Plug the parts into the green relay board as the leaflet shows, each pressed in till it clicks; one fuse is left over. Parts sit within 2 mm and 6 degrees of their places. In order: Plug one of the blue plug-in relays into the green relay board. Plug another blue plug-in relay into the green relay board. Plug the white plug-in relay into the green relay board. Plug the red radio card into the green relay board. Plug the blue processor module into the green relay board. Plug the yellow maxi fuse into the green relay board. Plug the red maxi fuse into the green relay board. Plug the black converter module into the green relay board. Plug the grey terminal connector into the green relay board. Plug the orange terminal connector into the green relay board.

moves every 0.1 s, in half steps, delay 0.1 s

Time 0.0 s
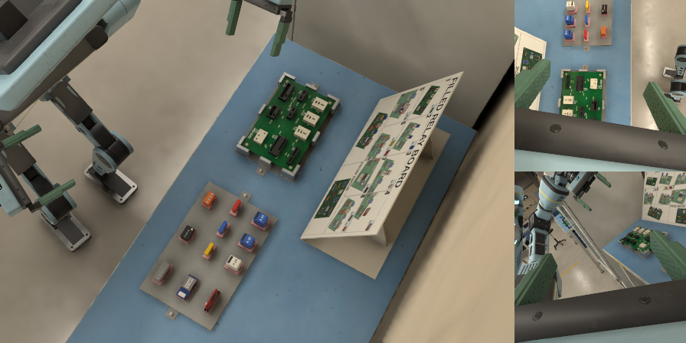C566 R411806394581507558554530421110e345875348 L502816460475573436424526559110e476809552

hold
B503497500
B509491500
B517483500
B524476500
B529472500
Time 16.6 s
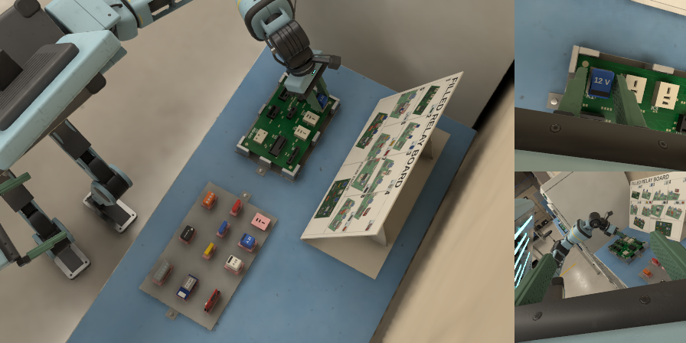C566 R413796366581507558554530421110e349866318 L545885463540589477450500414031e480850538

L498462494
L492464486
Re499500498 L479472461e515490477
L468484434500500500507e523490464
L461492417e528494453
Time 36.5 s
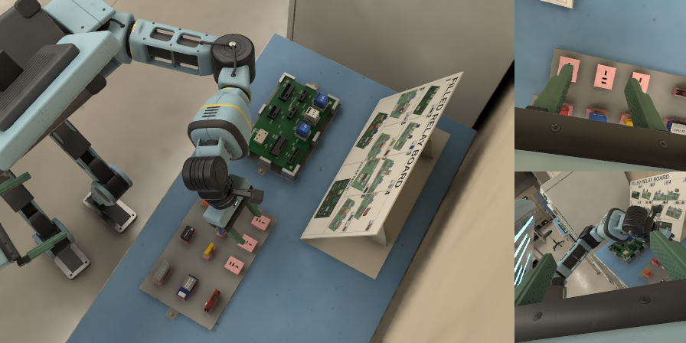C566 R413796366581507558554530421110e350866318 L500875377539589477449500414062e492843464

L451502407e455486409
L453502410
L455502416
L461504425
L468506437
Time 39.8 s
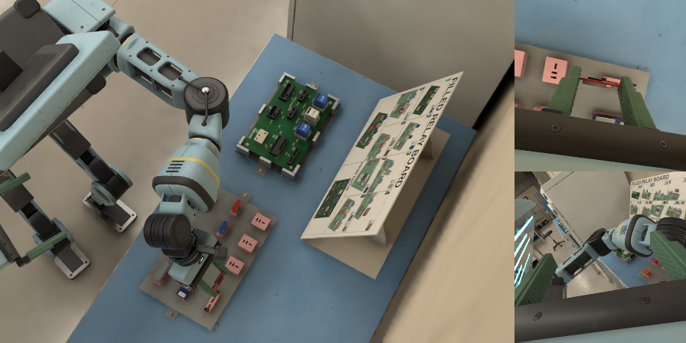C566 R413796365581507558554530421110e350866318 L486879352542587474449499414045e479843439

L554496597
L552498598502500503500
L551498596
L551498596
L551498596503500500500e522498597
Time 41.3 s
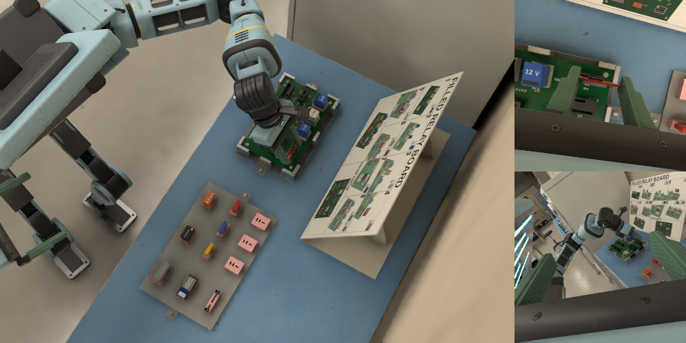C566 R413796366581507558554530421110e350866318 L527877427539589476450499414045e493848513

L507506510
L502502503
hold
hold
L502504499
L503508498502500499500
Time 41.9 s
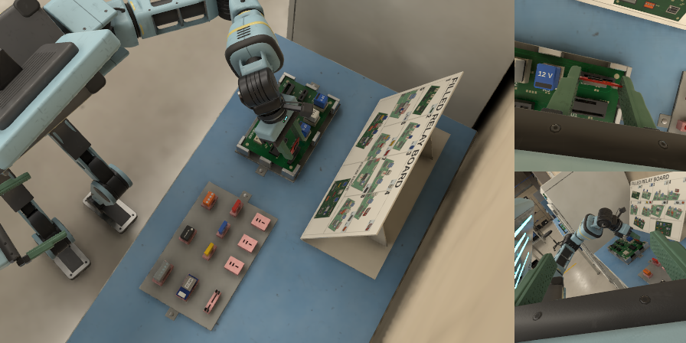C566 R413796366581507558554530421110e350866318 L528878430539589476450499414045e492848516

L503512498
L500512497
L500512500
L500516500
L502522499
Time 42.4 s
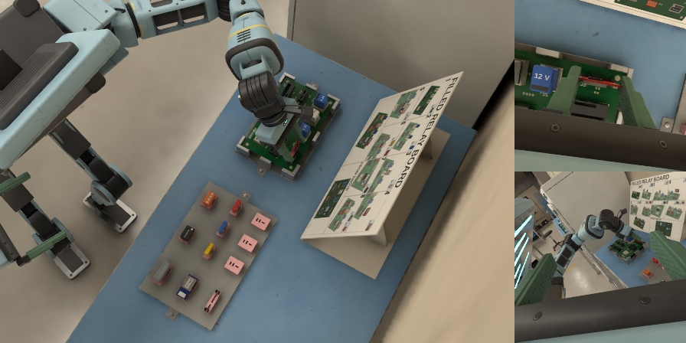C566 R413796366581507558554530421110e350866318 L528880429540589477450500414045e492849516

L503526498e499500506
L504522499
L504516499
L503508500
L501498502
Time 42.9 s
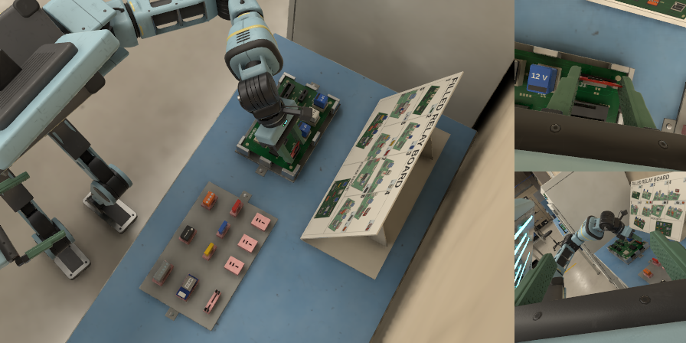C566 R412796366581507558554530421110e350866318 L528882429540589476450500414045e492849516

L500496500
L500494500
L500494500499500498500
hold
hold
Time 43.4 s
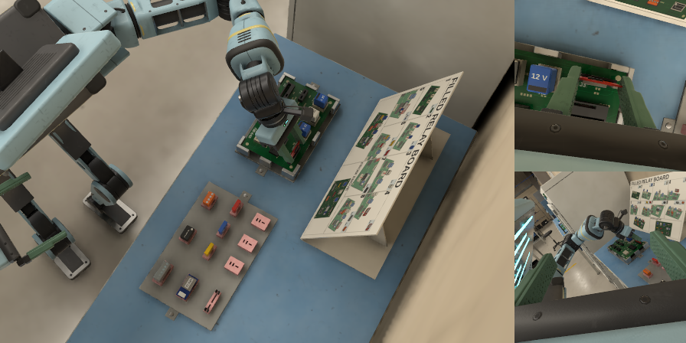C566 R413796366581507558554530421110e350866318 L528881429539589477450500414045e492848516

L500502500
L500506500500500500510
hold
hold
hold
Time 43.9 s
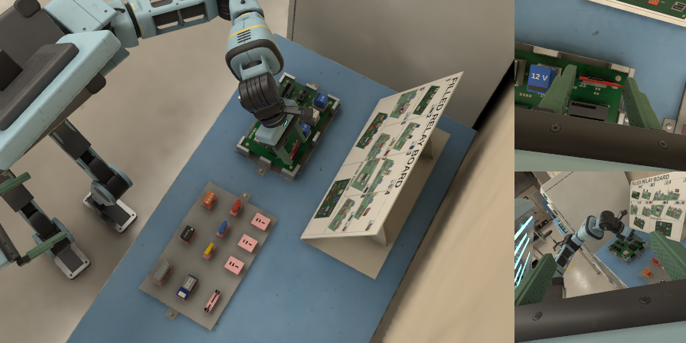C566 R413796366581507558554530421110e350866318 L528882429539589476450499414055e492849516

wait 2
L500482500
L499464498
L490456485501500502500
L476458470502500503500
L456474445505500507500
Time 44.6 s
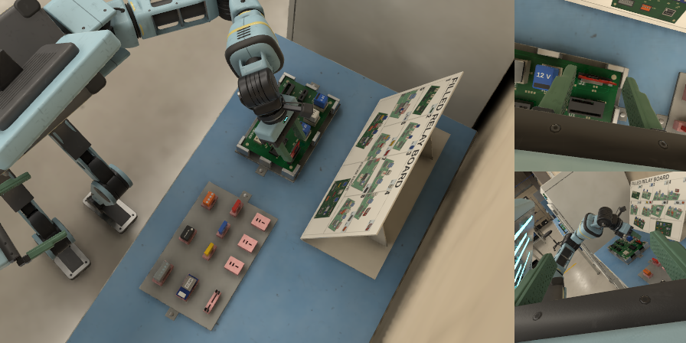C566 R413796366581507558554530421110e350866318 L527876428539589477450499414055e492847514

L441492424506500508515
L434506414506500508500e513486412
L433512413507500510500e507486407
L431514414505500511500e503494407
L431514414504500509500e496494405
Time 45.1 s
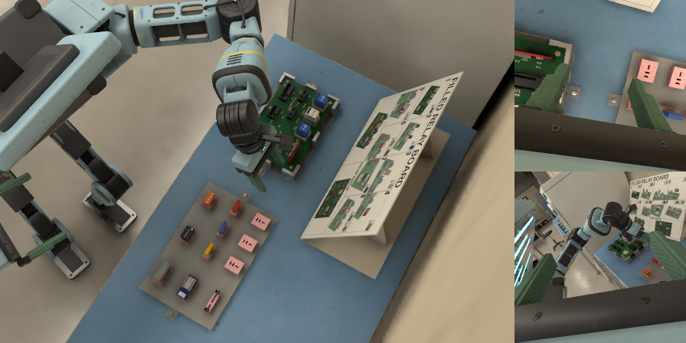C566 R413796366581507558554530421110e350866318 L512874408532593481450500414070e496843493

L432516416506500508500
L433512413505500511500
L431516414505500511500
L431514414504500509500
L432514416504500509500
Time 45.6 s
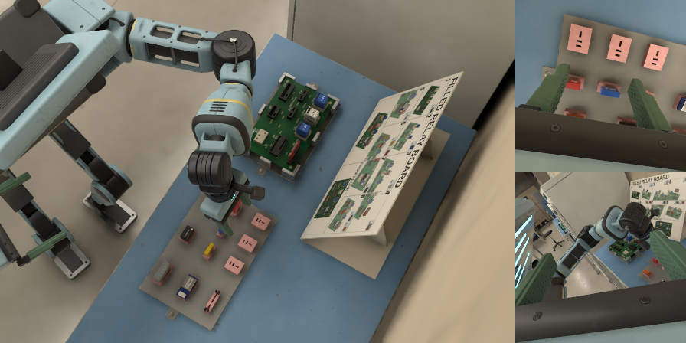C566 R413796366581507558554530421110e350866318 L493878384523596486450500414070e492843466

L434514414504500509500
L434514414504500509500
L435514419504500509500
L442514429503500508500
L453516440505500507500
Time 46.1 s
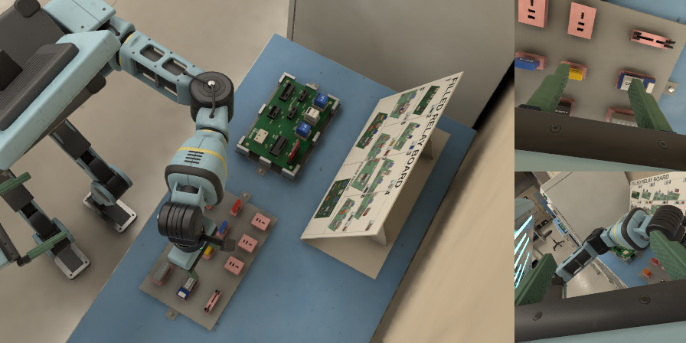C566 R413796366581507558554530421110e350866318 L474882361513599492450499413070e479843440

L469516460
L484514477500502503500
L494508492
L499504498
hold
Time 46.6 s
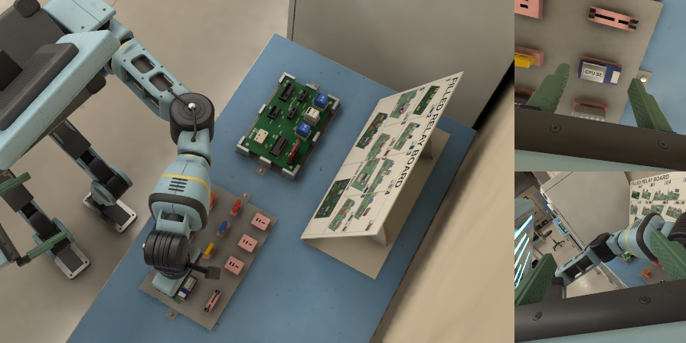C566 R413796366581507558554530421110e350866318 L466885351509599494450499414070e471844430

hold
L500514500500500500496
L500530503
L500532503
L500524500
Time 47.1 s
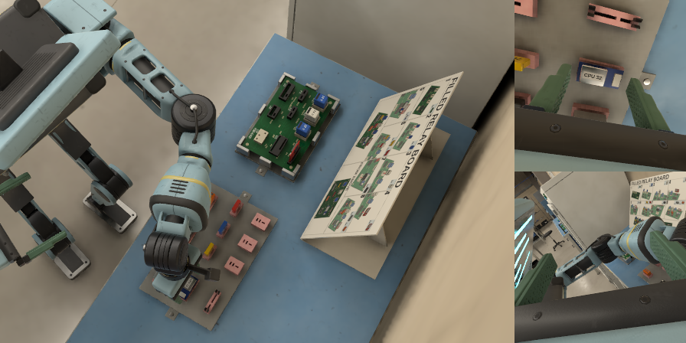C566 R413796366581507558554530421110e350866318 L466890351509599494449499414066e471846430

L500514500
hold
hold
L500500500500500500478
hold
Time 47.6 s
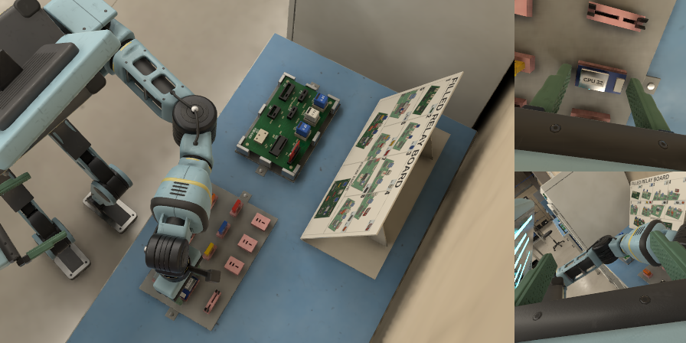C566 R413796366581507558554530421110e350866318 L466892351509599494449499414064e472848430

hold
hold
hold
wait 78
L499486498
L501470502
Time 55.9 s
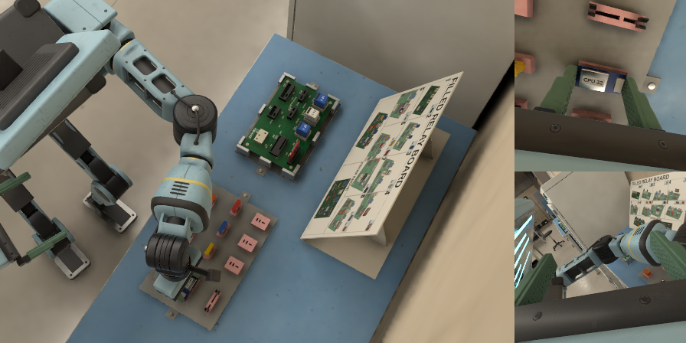C566 R413796366581507558554530421110e350866318 L466892351509599493449499414053e472848431

L512448521
L527426545
L540454570
L555482584
L557496590
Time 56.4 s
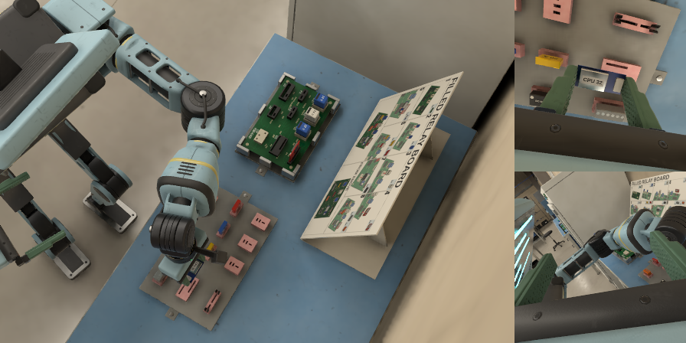C566 R412796366581507558554530421110e350866318 L472882360510599493449499414053e478844438

L556498593
L556500593e545500594
L556502593
L556500593
L556500593
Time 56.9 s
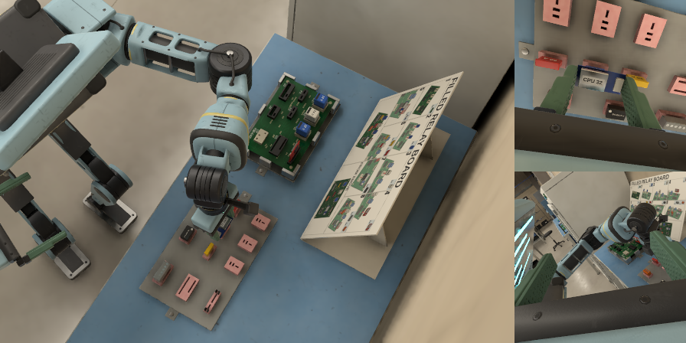C566 R413796366581507558554530421110e350866318 L487881385510599493449499414053e492845464

L556500593
L555500591
L555500591
L557500590
L557502590
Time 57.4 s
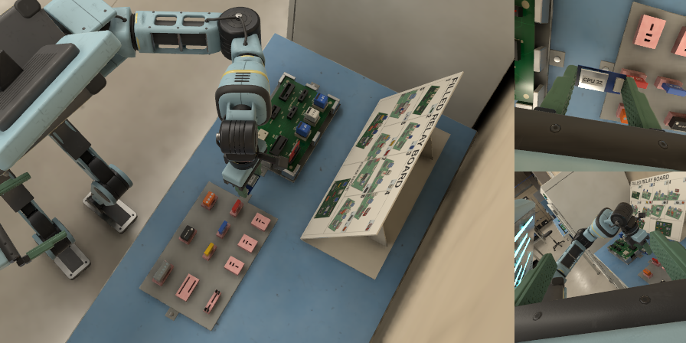C566 R413796366581507558554530421110e350866318 L503881411510599493449499414053e496847489

L553504588
L546504575
L540506563
L526510543
L515512524
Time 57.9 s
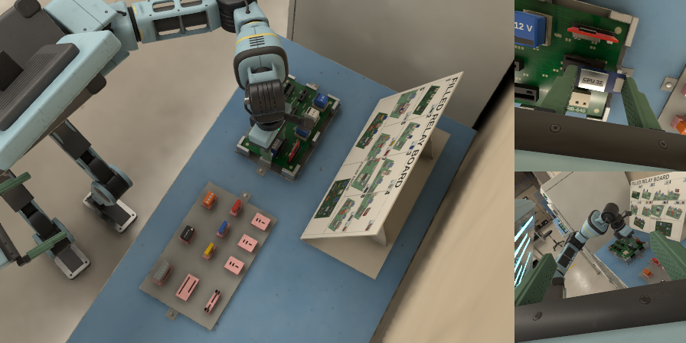C566 R413796366581507558554530421110e350866318 L517882433510599493449499414053e494849509

L507508510
hold
hold
L500504497
L500508497e500496500
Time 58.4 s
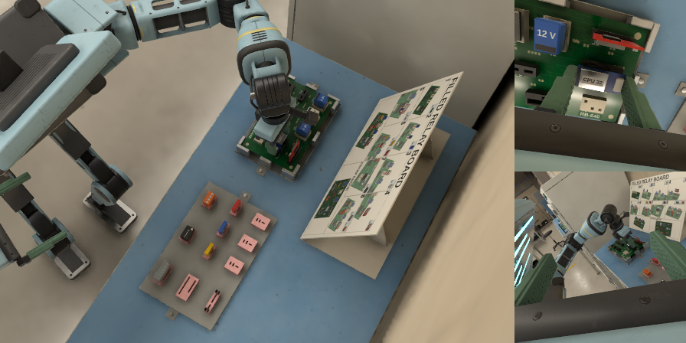C566 R413796366581507558554530421110e350866318 L519884436510599493450499414053e493850512

L502512499
L500510500
L500514500
L500518500
L500522500
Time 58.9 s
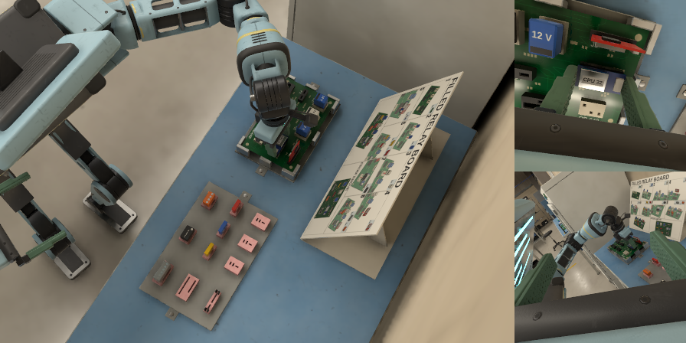C566 R412796366581507558554530421110e350866318 L519886436510599493450499414053e493849512

L500526500
L500526500
L501518502
L501508502
L501500502
L500496500
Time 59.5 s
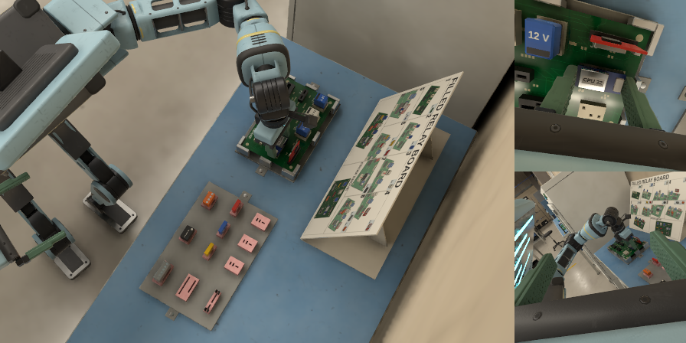C566 R412796366581507558554530421110e350866318 L519887436510599493450499414053e493850512

hold
hold
hold
L501502502
L501504502500500500510
L500504500
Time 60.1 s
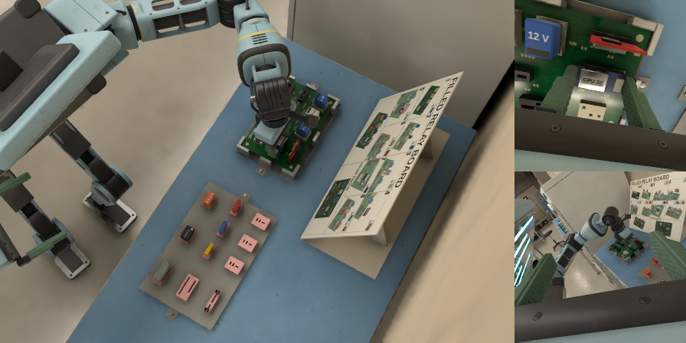C566 R413796366581507558554530421110e350866318 L519887436510599493449499414053e493850512

hold
hold
L500500500
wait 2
L500486500
L498470497
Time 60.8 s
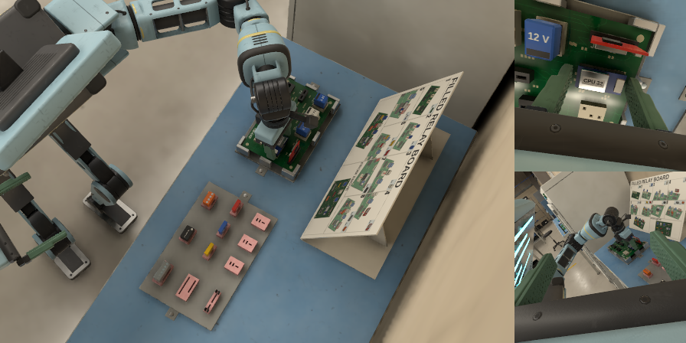C566 R413796366581507558554530421110e350866318 L519887436510599493449499414063e493850512

L489466481498500497500
L477472460498500494500
L461482435496500491500
L448490414495500489482e510490439
L444496407494500487500e509488430
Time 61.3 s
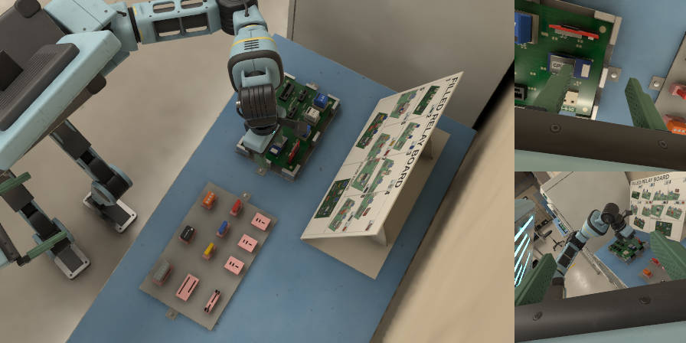C566 R413796366581507558554530421110e350866318 L512880425515598491449499414063e495848505

L444498407492500489500
L444500407492500489500
L444498407492500489500
L441500407492500489500
L444500407494500487500
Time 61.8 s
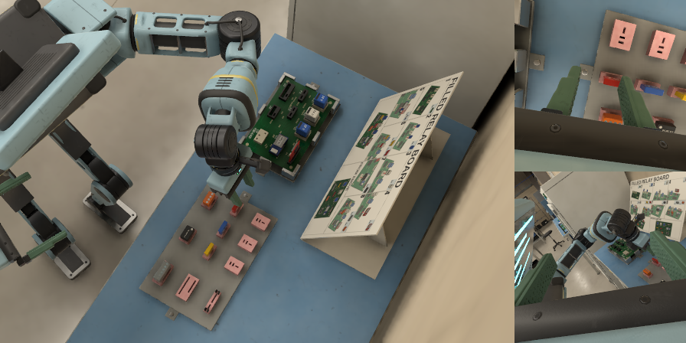C566 R413796366581507558554530421110e350866318 L496879399526595484450499414045e496846484

L445500409494500487500e482486412
L447500412492500489500
L451502422493500490500
L459506436494500492500
L474510457495500493500
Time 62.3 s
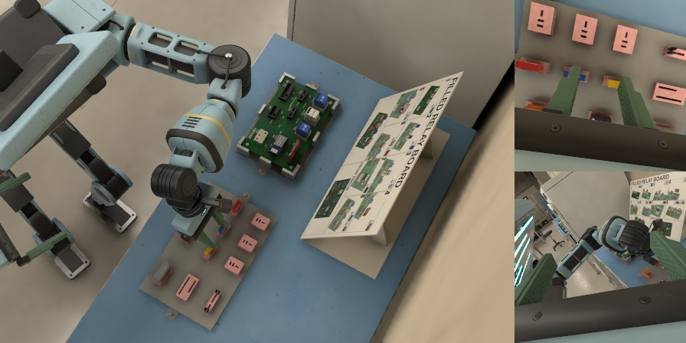C566 R413796366581507558554530421110e350866318 L482880376535591479450499413045e490844460

L485512476
hold
L499502498
hold
hold
L501510502499502498496
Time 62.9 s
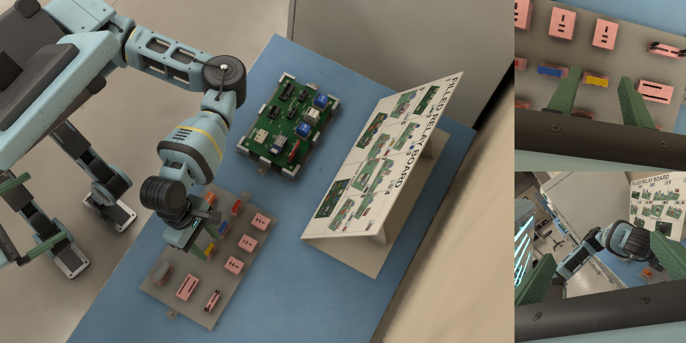C566 R413796366581507558554530421110e350866318 L479882371537590477450499413045e488845453

L500520503
L500530503500500500500
L501532502
L500526500
L500518500
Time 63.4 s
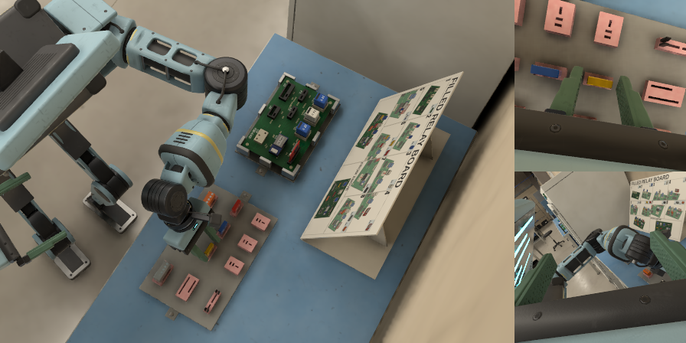C566 R413796366581507558554530421110e350866318 L479888371538590477449499414041e488848454

hold
hold
L500500500500500500478
hold
hold
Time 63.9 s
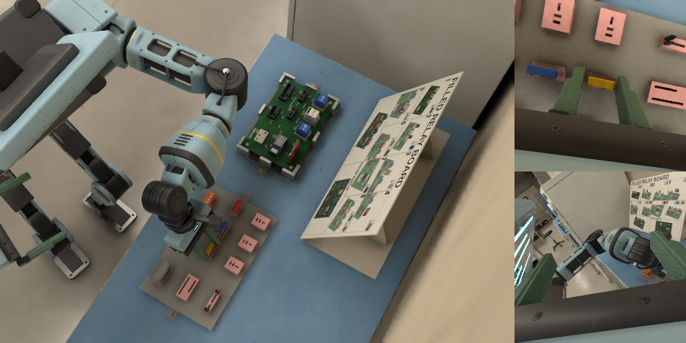C566 R413796366581507558554530421110e350866318 L479890371538590477449499414030e488849454

hold
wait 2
L500488500
L501472502
L505458511
L515452524
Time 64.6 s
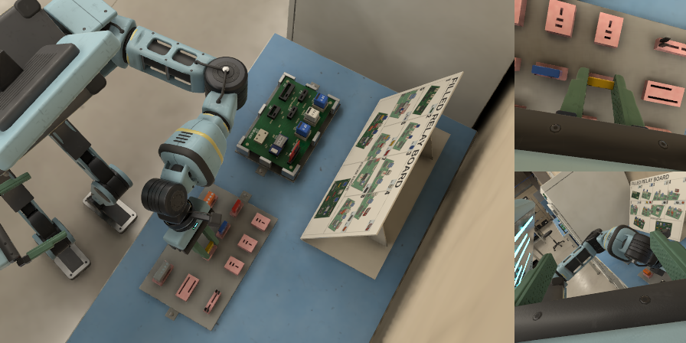C566 R413796366581507558554530421110e350866318 L479886372538590477449499414028e488848454

L529458551
L543468575
L550484587
L551494589e522500597
L549498590e516502599
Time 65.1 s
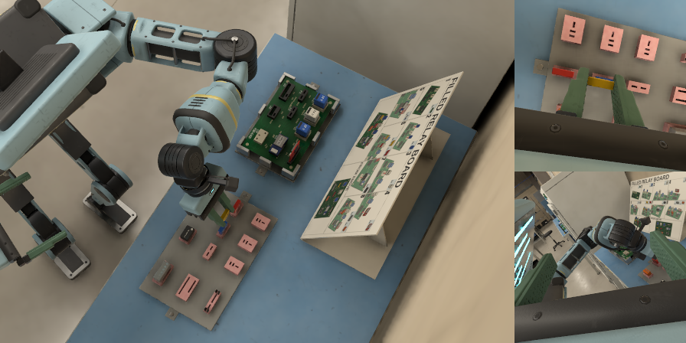C566 R413796366581507558554530421110e350866318 L489877389538589477449499414028e494845470

L548498588e509500599
L551500589
L551498589
L551498589
L551498589
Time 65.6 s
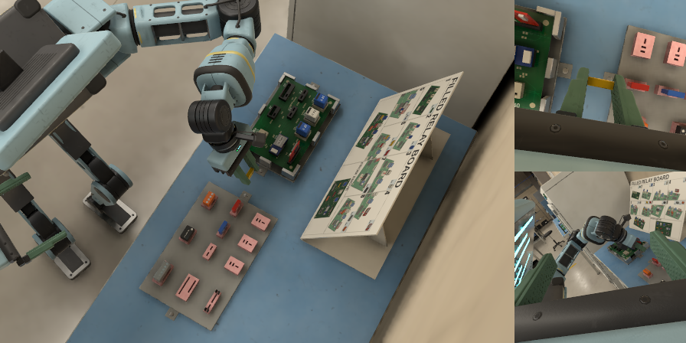C566 R413796366581507558554530421110e350866318 L503877414538589477449499414028e496846498

L549500590
L549500590
L551498589
L551498589
L551498589
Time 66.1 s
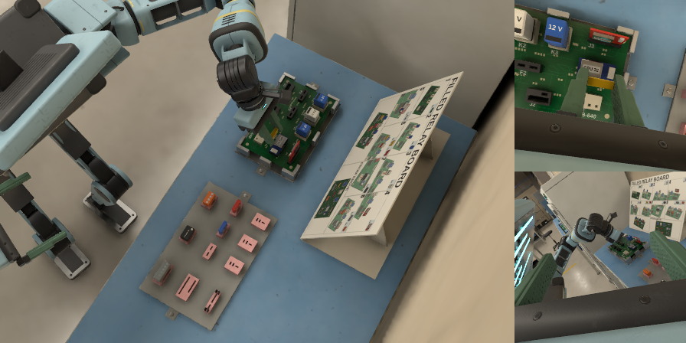C566 R413796366581507558554530421110e350866318 L517876439538589477449499414028e489848523

L551498589
L549500586
L545504581
L540510570
L533514557
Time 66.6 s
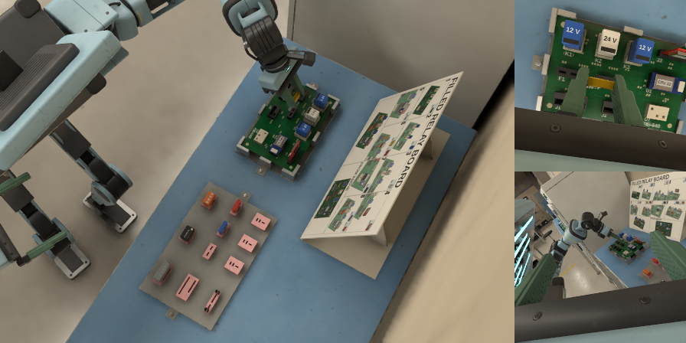C566 R413796366581507558554530421110e350866318 L531877462538589477449499414028e479849541

L521516537
L508516519
L502512506
L500504500
hold
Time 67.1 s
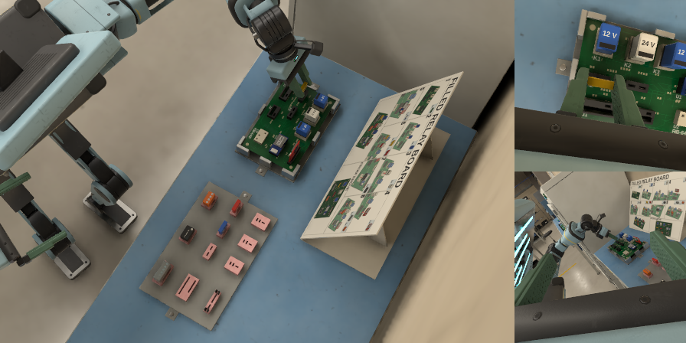C566 R413796366581507558554530421110e350866318 L534880469538589477449500414028e474849546

hold
L502504499
L504508499
L504510499
L502512499
L499516498
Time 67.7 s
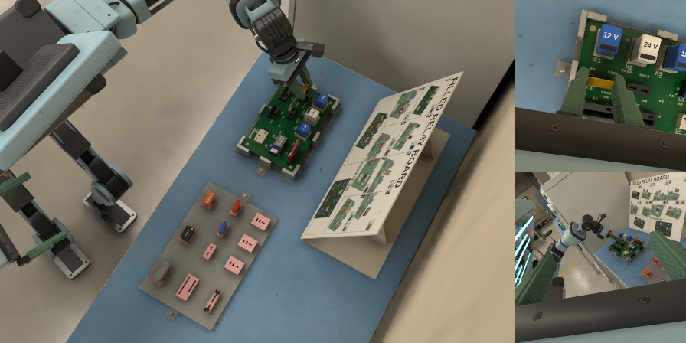C566 R413796366581507558554530421110e350866318 L535882469538589477449500414028e474849546

L500522500
L502526499501500502500
L504528499
hold
hold
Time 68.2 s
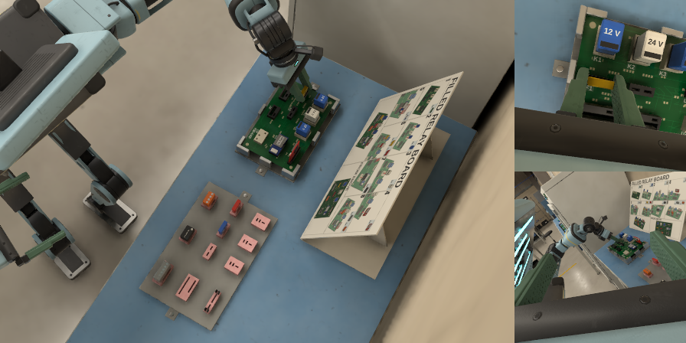C566 R412796366581507558554530421110e350866318 L535885469539589477449500414028e474849546

L503508500
L501498502
L500496500
L500496500
hold
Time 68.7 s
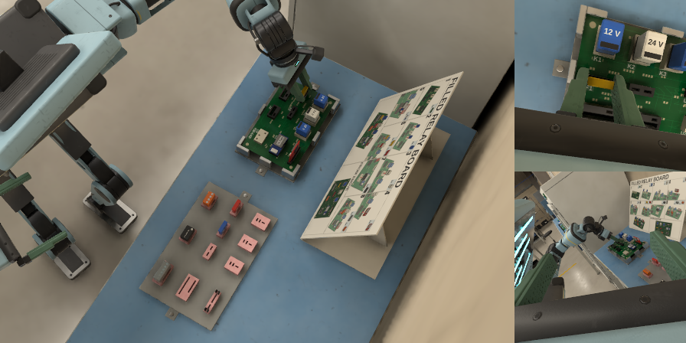C566 R413796366581507558554530421110e350866318 L535885469538590478449500414028e474849546

L500496500
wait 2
L500502500
L500504500500500500510
L500504500
hold
